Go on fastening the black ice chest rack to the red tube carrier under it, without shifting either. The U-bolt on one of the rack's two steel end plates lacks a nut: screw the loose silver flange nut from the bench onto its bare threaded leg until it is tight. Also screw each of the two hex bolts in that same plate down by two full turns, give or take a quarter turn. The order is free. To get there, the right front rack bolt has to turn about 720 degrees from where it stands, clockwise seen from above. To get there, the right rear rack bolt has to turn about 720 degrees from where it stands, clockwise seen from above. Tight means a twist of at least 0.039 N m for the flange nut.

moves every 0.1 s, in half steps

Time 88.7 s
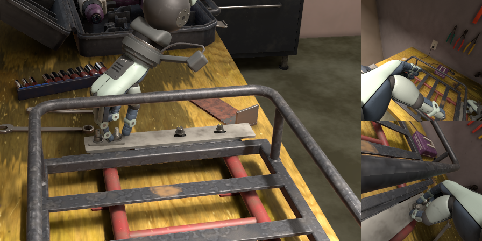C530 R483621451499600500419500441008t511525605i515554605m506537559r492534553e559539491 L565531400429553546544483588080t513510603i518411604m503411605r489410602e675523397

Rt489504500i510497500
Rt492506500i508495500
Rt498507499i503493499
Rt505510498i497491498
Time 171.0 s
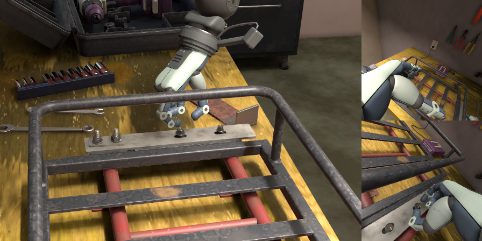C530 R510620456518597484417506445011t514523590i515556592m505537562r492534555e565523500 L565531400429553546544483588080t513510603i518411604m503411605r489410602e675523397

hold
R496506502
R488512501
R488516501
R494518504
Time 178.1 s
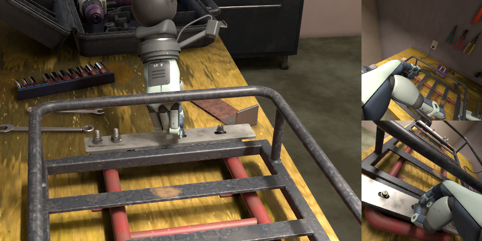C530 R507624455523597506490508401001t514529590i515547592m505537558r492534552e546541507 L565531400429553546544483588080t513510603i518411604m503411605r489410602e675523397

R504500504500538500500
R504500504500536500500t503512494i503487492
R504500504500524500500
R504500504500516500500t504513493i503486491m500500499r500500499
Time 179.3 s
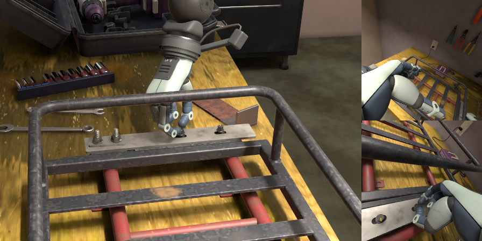C530 R507623455522597492437508423000t511529590i516548593m505537556r492535549e556529503 L565532400429553546544483588080t513510603i518411604m503411605r489410602e675523397

R502502504500502500500t508518489i504481485m500501499
R502502504500516500500
R502502506500532498500t508519488i504480484r500501499
R502502506500538498500
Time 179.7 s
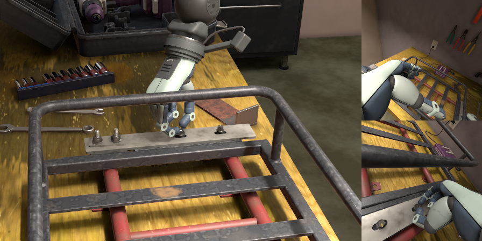C530 R507623455521597488426508433001t511529590i516547593m505538555r492535549e558528502 L565532400429553546544483588080t513510603i518411604m503411605r489410602e675523397

R504502506500540500500t508521487i505479483
R504502504500540500500
R504502504500540500500t508522486i505478482m500500499
R504502504500540500500
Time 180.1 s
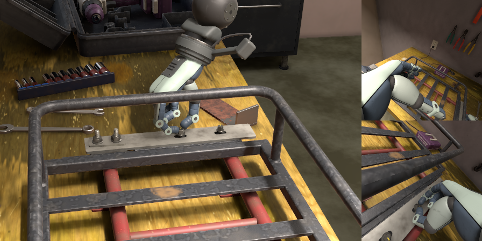C530 R507623455517597483412508454001t511529590i516548593m505538555r492536548e564525499 L565532400429553546544483588080t513510603i518411604m503411605r489410602e675523397

R504502504500540498500t509523485i506478481r500500499e517496487
R506502504500540498500t509523484i506477480e508496495
R506502504500540498500e504498498
R506502502500540498500t508524483i506477479m500500499
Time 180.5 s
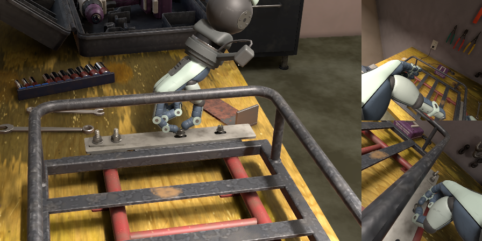C530 R507623455511597478401508485001t513529591i516547593m505538554r492536547e567524497 L565532400429553546544483588080t513510603i518411604m503411605r489410602e675523397

R506502502500540500500e505506490
R506502502500540500500e498508494
R506502502500538498500
R506502502500532498500e499510490
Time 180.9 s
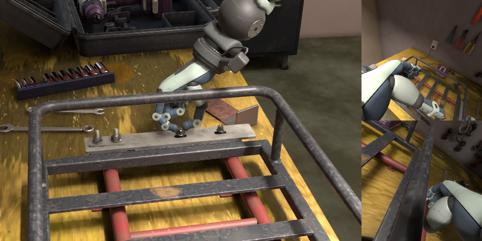C530 R507623455505597476401508513000t513530591i516547593m505538553r492536547e568524496 L565532400429553546544483588080t513510603i518411604m503411605r489410602e675523397

R506502502500526500500e490510497
R504502502500516500500t508524482i506476478
hold
R504502500
hold
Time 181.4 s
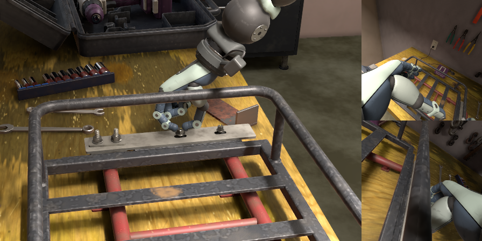C530 R507623456502597476403507522000t513530591i516547593m505538553r492536547e568525495 L565531400429553546544483588080t513510603i518411604m503411605r489410602e675523397

Rt506519488i504480485
Rt502507497i501492496
Rt500499500i500501500
hold
Rt500498500i500501500
Ri500501500
R502500502t500496500i500503500
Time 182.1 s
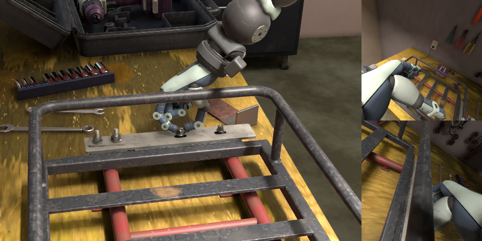C530 R508624455502597476403508523002t513528590i516549593m505538553r492536547e568525495 L565532400429553546544483588080t513510603i518411604m503411605r489410602e675523397

Rt500494500i499508499m500499503r500499502
Rt501495500i499509499m500499506r500499504
Rt501498500i499504499m500499506r500499504
Rt501500500m500500505r500499505
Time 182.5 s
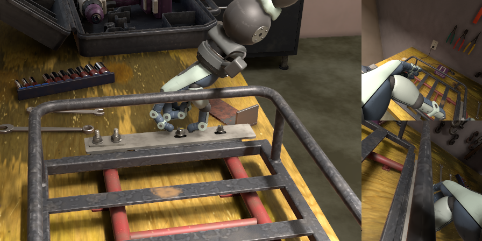C530 R508624455502597476403508523011t513523590i515557592m505536558r492535551e568525495 L565532400429553546544483588080t513510603i518411604m503411605r489410602e675523397

Rm500500504r500499504
Rt501500500i500499500
Rr500500502
R502498504500498500500
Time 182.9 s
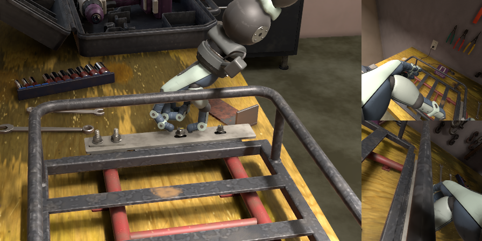C530 R508624455502597476403508522010t514523590i515556592m505536562r492534555e568525495 L565532400429553546544483588080t513510603i518411604m503411605r489410602e675523397

R500498504500486500500
R500498502498470500500
R498498502498452500500
R498498504500438500500
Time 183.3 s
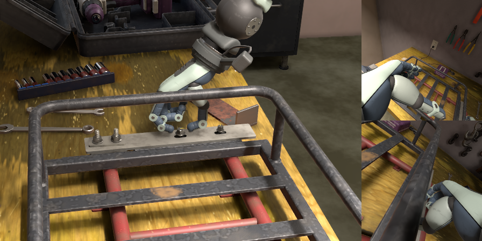C530 R508624455509597478400508495010t514523590i515556592m505536562r492534555e565524499 L565531400429553546544483588080t513510603i518411604m503411605r489410602e675523397

R498498504500430500500
R498498502500426500500
R498500500500426500500
R498500500500424500500
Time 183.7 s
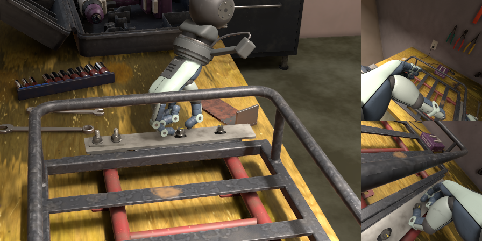C530 R508624455520597487418509443010t514523590i515556592m505536562r492534555e557525508 L565531400429553546544483588080t513510603i518411604m503411605r489410602e675523397

R500498502498424500500
R500498502498426500500
R500498500500432500500
R502500500500440502500
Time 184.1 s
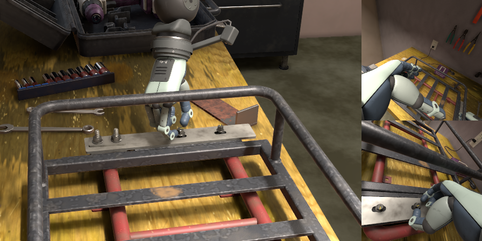C530 R507624455524597497454509411010t514523590i515556592m505536562r492534555e548532513 L565531400429553546544483588080t513510603i518411604m503411605r489410602e675523397

R502500500500456502500
R502498502500472500500
R504498502500486498500
hold
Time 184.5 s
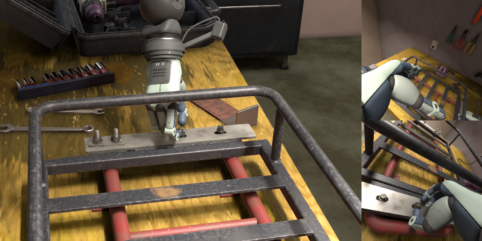C530 R507624455524597503477509403010t514523590i515556592m505536562r492534555e545536514 L565532400429553546544483588080t513510603i518411604m503411605r489410602e675523397

R502498502498500500500
hold
Rt500501500i500498500
R502500500500502500500t500504500i500495500
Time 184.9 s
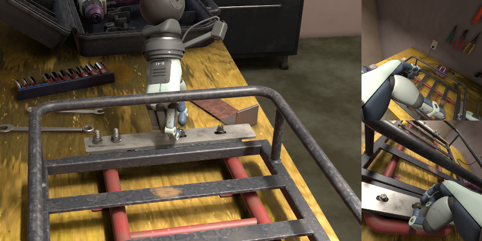C530 R507624455524597502477508403009t515524590i515555592m505536562r492534556e545536514 L565531400429553546544483588080t513510603i518411604m503411605r489410602e675523397

R502500500500506500500
Rt500504500i501495500
Ri501495500
R502498502i501495500
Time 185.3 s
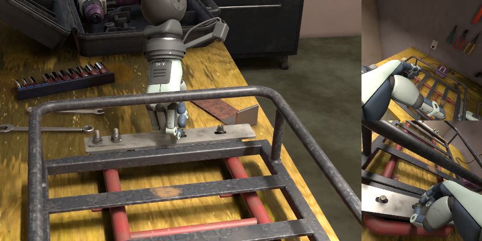C530 R508624455524597502475508404002t515528591i516549592m505536562r492534556e545536514 L565531400429553546544483588080t513510603i518411604m503411605r489410602e675523397

Rt500502500i500499500
Rt500503500
Rt501504498i501494497
Rt501502498i501494497m500500499r500500499
Rt500502498m500500498r500500498
Rt500503498i501494497
Rt500504498i501494497r500500498
Rt500505498i501493497m500500499
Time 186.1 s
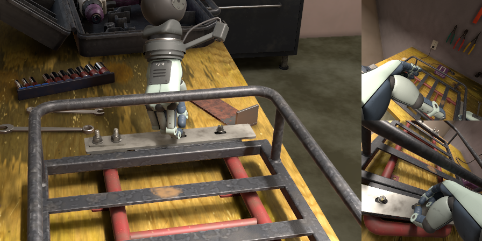C530 R507624455524597502475508404001t515528590i516548592m505536560r492534553e545536514 L565532400429553546544483588080t513510603i518411604m503411605r489410602e675523397

Rt500506497
Ri501492496m500500499
Rt501507496i502491495m500500499r500500499
hold
Rt501509496i502490494m500500499
hold
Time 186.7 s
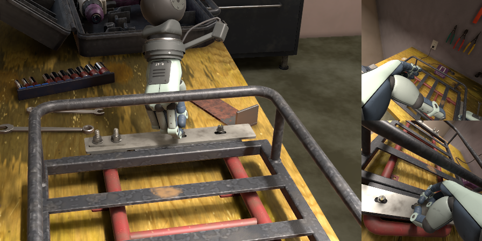C530 R507624455524597502475508404001t516529590i517548592m505536558r492534552e545536514 L565532400429553546544483588080t513510603i518411604m503411605r489410602e675523397

hold
Rt500510495i500488493m500500499r500501499
hold
Rt500511494i500487492
Rt501512493i500487491
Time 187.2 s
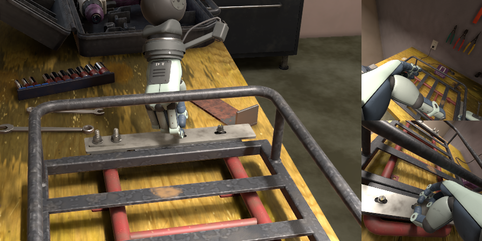C530 R507624455524597502474508404001t515529590i518548592m505536558r492535551e545536514 L565532400429553546544483588080t513510603i518411604m503411605r489410602e675523397

hold
Rt502513493i501485491m500501499r500500499
Rt503514492i503485490
R502500504500502500500
R502500506500516500500t503516491i503484489m500500499
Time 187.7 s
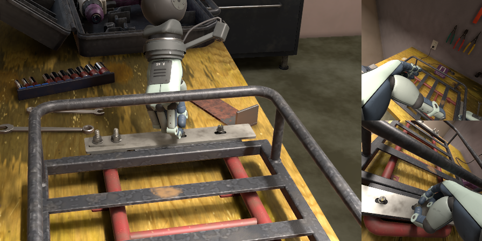C530 R508624455524597502474508404001t514528590i516548592m505537557r492535550e545536514 L565532400429553546544483588080t513510603i518411604m503411605r489410602e675523397

R502500506500530500500
R502500506500538500500
R502500506500538500500t504517490i504483488r500500499
R504500506500536500500
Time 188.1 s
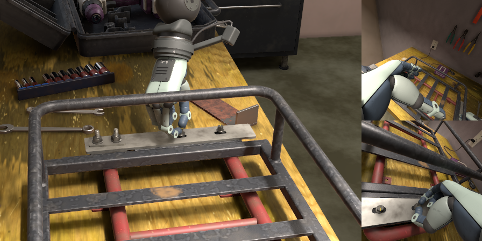C530 R508624455524597495451508413001t513529590i515547592m505537556r492535550e549531513 L565532400429553546544483588080t513510603i518411604m503411605r489410602e675523397

R504500506500536500500t504518489i504482486m500500499
R504500506502536500500
R504500506502538500500
R504500506500540500500t506519488i504480485r500501499
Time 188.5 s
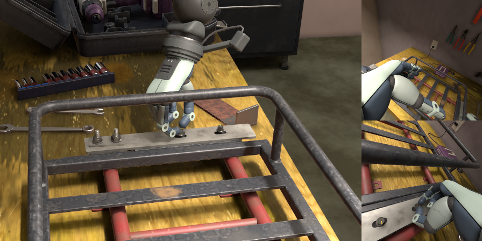C530 R508624455521597490429508430000t512530590i516548592m505537555r492535549e553527511 L565532400429553546544483588080t513510603i518411604m503411605r489410602e675523397

R504500506500540500500
R504500506500540500500t508520487i505479483m500500499
R504500506500540498500
R504502506500540498500t508521486i505478482
